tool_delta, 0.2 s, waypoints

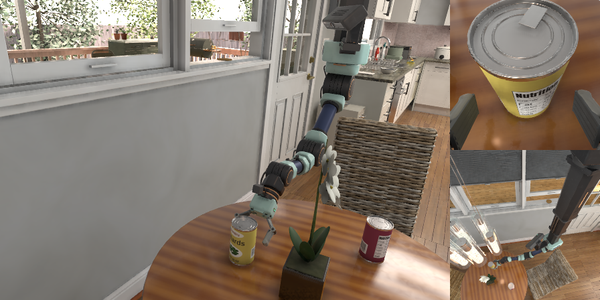R 98 594 802, -44 59 -68, -84 0 55, 96. Base. Camera 1383, 2 37 93, 100 -5 0

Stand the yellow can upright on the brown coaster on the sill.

R509500522500500500500
